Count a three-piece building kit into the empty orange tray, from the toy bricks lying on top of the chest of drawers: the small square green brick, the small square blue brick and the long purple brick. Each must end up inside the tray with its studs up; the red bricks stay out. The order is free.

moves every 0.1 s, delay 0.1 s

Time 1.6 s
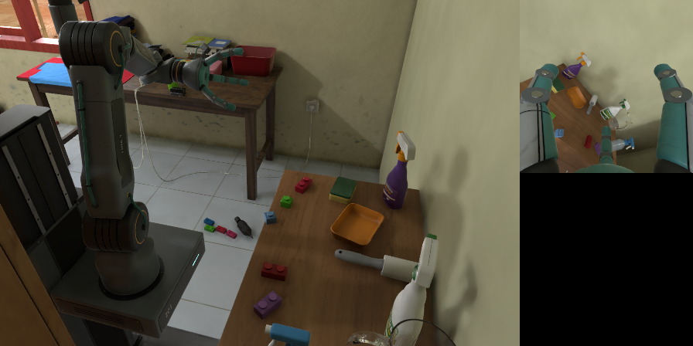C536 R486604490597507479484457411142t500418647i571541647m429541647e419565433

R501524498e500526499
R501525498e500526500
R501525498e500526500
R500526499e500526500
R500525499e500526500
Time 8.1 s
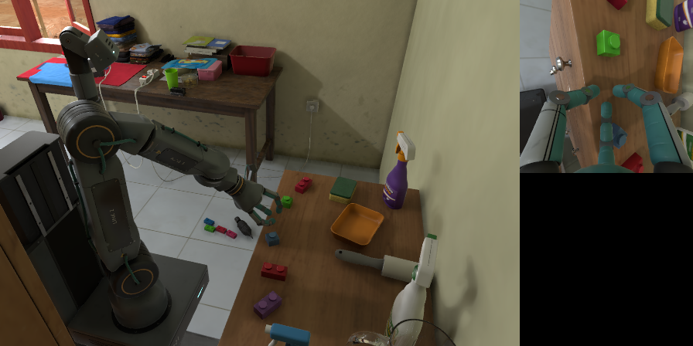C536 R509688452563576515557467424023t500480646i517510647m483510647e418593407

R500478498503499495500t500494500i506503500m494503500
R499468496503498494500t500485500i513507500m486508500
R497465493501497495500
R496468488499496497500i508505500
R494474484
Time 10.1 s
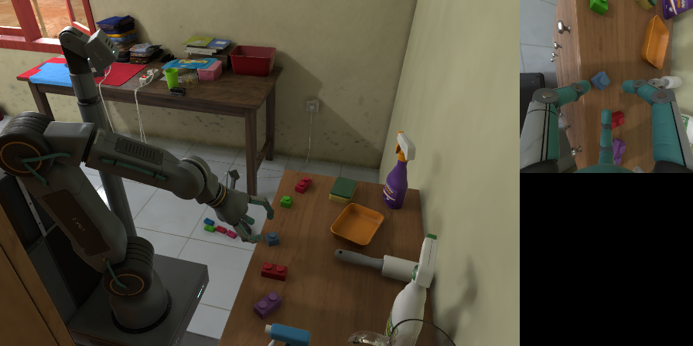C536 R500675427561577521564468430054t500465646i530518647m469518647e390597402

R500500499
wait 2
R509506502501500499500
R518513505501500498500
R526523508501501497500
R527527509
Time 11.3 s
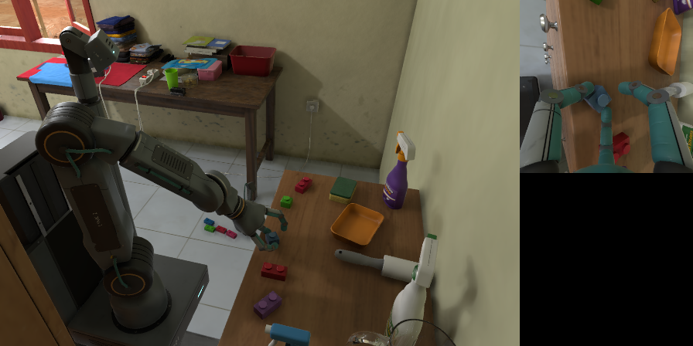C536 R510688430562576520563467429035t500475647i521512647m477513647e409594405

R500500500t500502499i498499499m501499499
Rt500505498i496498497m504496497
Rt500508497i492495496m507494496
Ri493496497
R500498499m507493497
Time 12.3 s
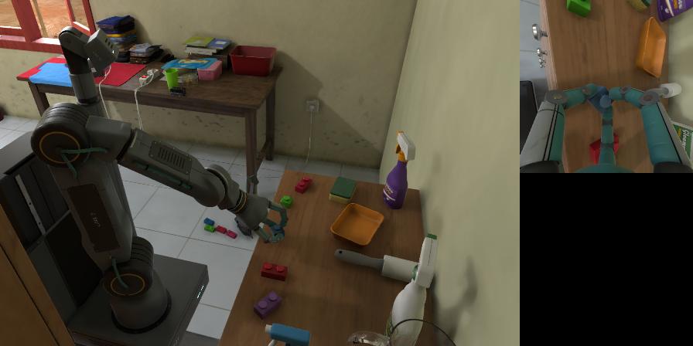C536 R517678432565573521560469426025t500477647i512507643m480514646e409594405

R558475515506513512500
R558484515504516514500
R555490514501519513500
R551494513498521510500m505491497
R548496513496523508500
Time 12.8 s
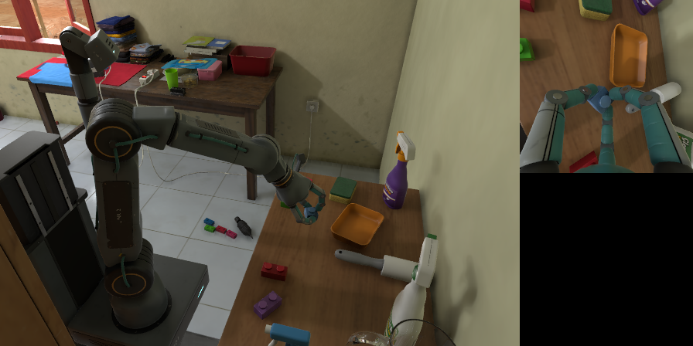C536 R541671438554583511545482412025t500477647i512507643m480514646e434595411

R545498512495523504500
R543500512495524501500
R541502512494523498500
R541504512494523497500
R539506511495521495500
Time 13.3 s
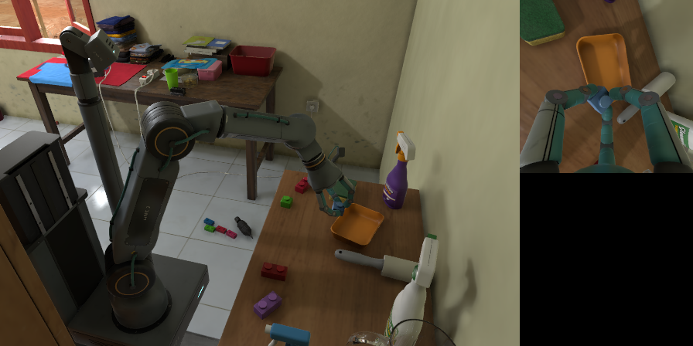C536 R559672443551585486513476404025t500477647i512507643m479513646e456603423

R535508509496519494500
R528510507496514495500
R520512505497510496500
R511509503498506498500
hold
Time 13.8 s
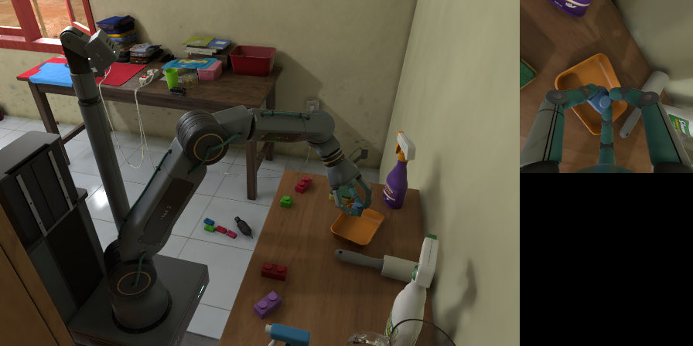C536 R571676446551581471491471405025t500477647i512507643m479513646e469612431

hold
hold
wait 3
R499498499m505490497
hold
hold
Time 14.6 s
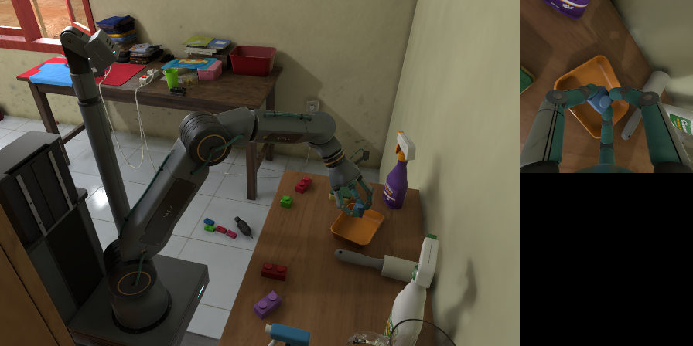C536 R571676446551581470491471405025t500477647i512507643m479513646e469612431

hold
R500511499500501499500
R501522499
R501529499500502500500
R501524499
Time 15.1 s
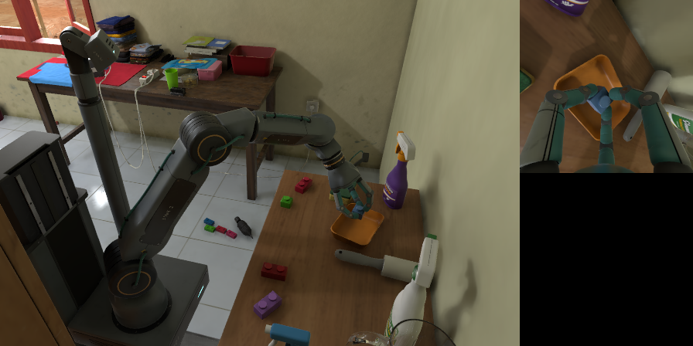C536 R572681446551580469489471405025t500476647i512507643m478513647e471613432

R500516499
R500508499t500505498m505494497
R499503499t500502499m502498499
Rt500499500i501501500m499500500
R499500499t500497500i503502500m497501500
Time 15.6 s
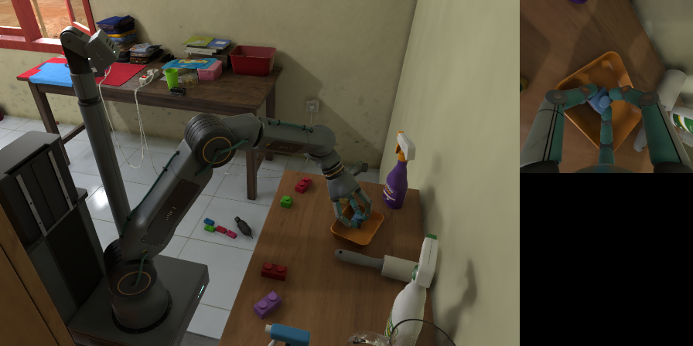C536 R572687446550581469489470405026t500476647i512507643m478513647e472614433

Rt500495500i505503500m495502500
Rt500495500i509505502m495502500
Rt500498500i509505503m499501500
Ri508504503m501500500
R499497499i505503502
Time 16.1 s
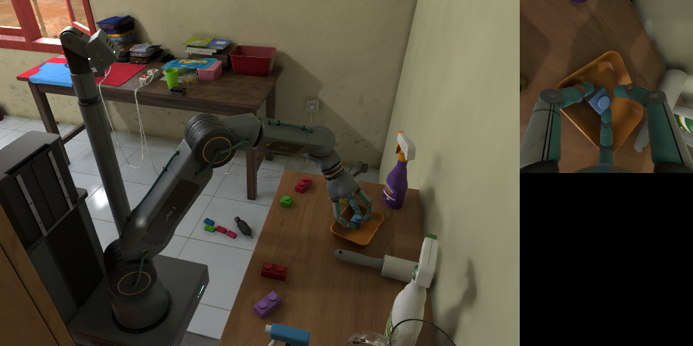C536 R572687446551581469489471405040t500470647i521512645m474515647e472614433

R499487498501500498500
R496475496502500496500t500495500i506504500m495502500
R486464486502501495500t500483500i516509500m485508500
R475461475502502496500t500478500i520512500m480511500
R463466463500503498500m485509500
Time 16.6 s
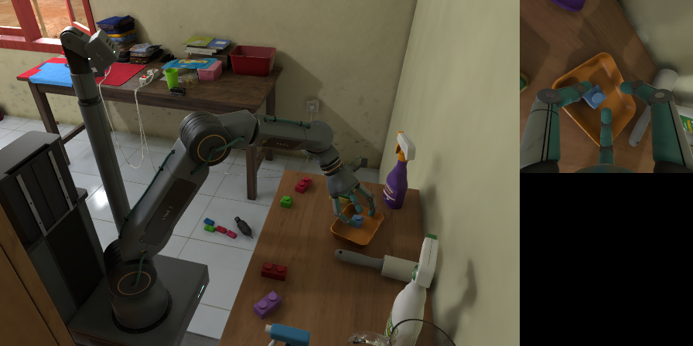C536 R570679443554579470487473405063t500459647i534519647m466520647e465608429

R457476456499504500500
R453486452498504501500
R452491450497504501500
R451495450497504500500t500499500i501500500
R451496451497504500500
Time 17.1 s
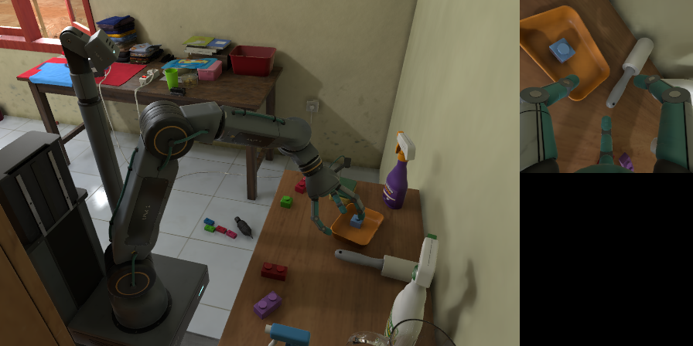C536 R551670424553578466482471406089t500448647i545526646m455526647e445598417

R451498451498505500500
R451498450498506500500
R451500450498507499500
R451501450498507499500
R452502451499508499500
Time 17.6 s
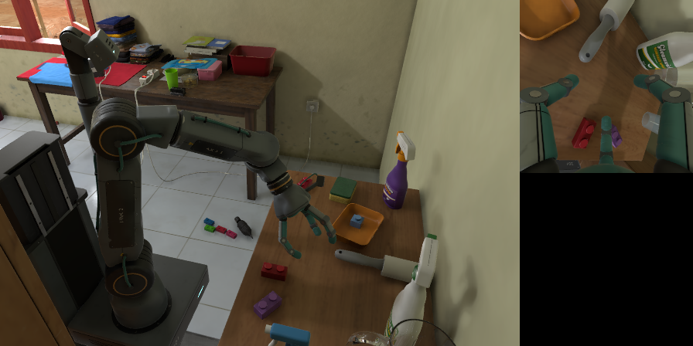C536 R529670403551576460474469409089t500447647i546526647m454526647e424594408

R453503452499509499500
R456504456499510499500
R462506461499509500500
R471507470499507501500
R481508480499505502500
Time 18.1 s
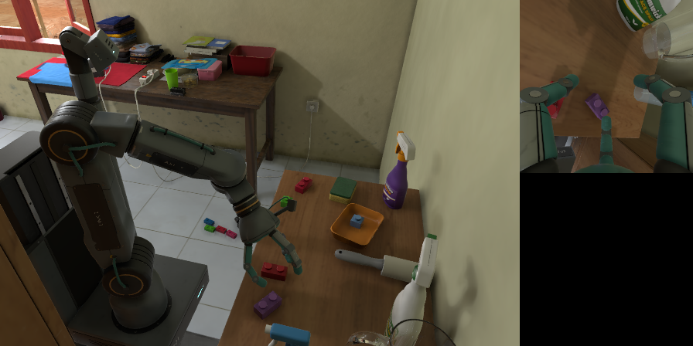C536 R510671384547575453463468413089t500447647i546526647m454526647e408594406

R490506489499503502500
hold
hold
hold
hold
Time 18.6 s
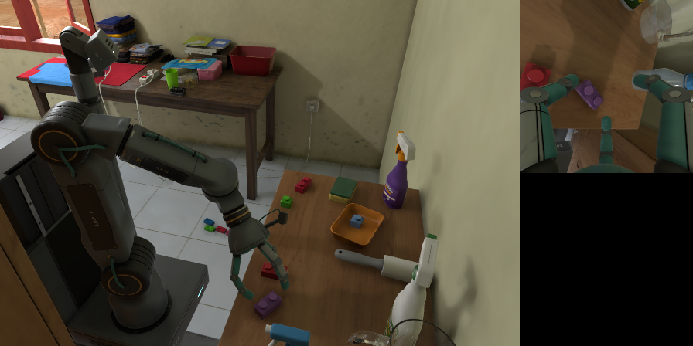C536 R506674380544575451460467414089t500447647i546526647m454526647e407594406

hold
hold
R501500500
hold
R501500500
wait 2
R501507495500501499500
R501515491500501498500
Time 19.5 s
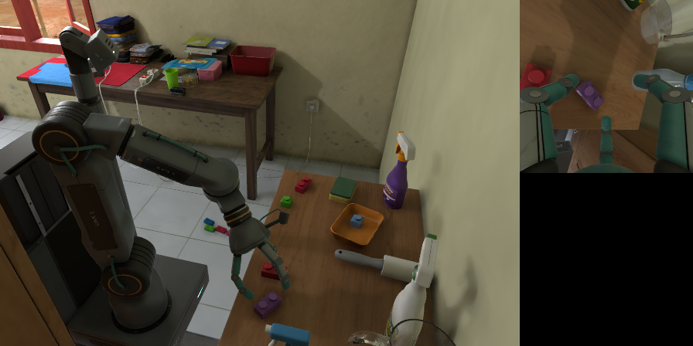C536 R506674380544575451460467414089t500447647i546526647m454526647e408594406

R501523487500500497500
R500527488
R500525491501500500500
R500520495501500502500t500506500i495497500m505497500
R501512497500500502500t500512500i489494500m510494500
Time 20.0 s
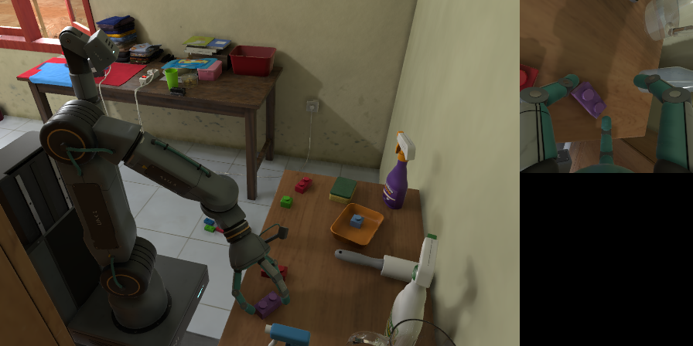C536 R507683376545574451459468415089t500447647i545526647m455526647e413593407

R500507499t500512500m510494500
Rt500501500i498499500m502499500
Rt500503499i495497499m505497499
Rt500506498i493496498m508494498
hold
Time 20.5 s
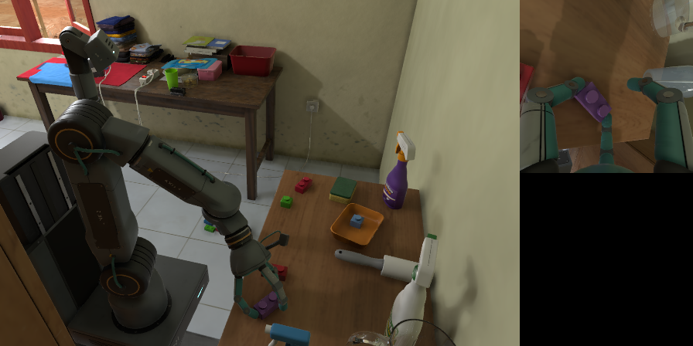C536 R507686376544575450460467415068t500457647i535520646m463522647e415593407

Rt500508499i494496499m508493498
R501498500t500508499m507492498
R503488502500499497500
R507478506500498494500m507491498
R519469516500495492500
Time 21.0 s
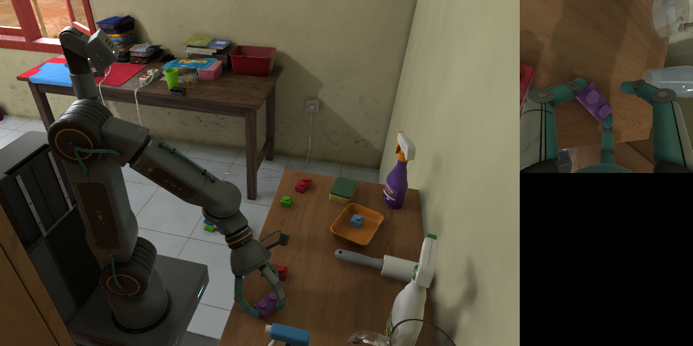C536 R507684376546574451460468414061t500459646i528516645m465523646e413593407

R531468527500493492500
R542472536500491495500
R547478541499491498500m506490498
R550484543498491501500
R552488544498492502500
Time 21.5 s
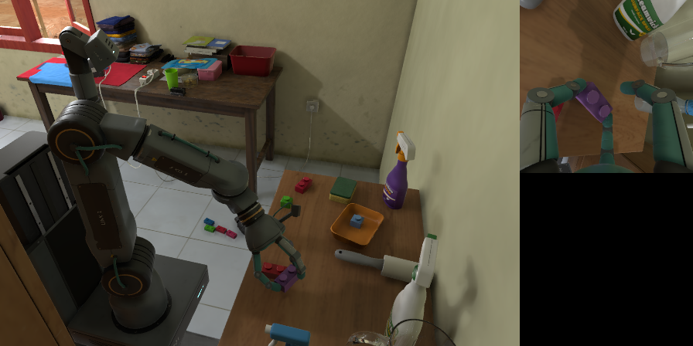C536 R523672389556570455467470411061t500459646i527516645m465523646e420593407

R552491544498493503500
R552493544498494503500
R551496544499495503500
R551497544499495503500
R551499544500496503500
